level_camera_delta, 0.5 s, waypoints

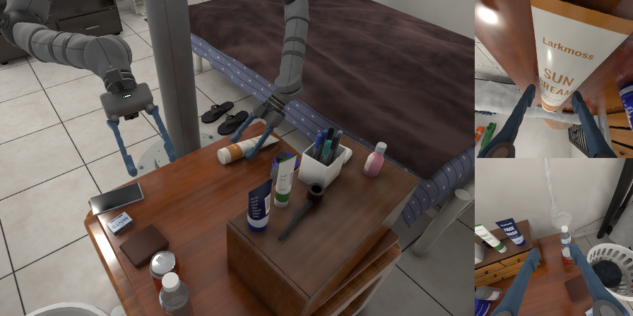R -170 493 476, 41 54 -74, -88 0 -48, 68. L 27 780 824, -59 71 -40, 56 0 -83, 80. Camera 812, 1 71 70, 100 -1 0

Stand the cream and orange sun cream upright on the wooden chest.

R500500500500500500500 L496510497500500499500
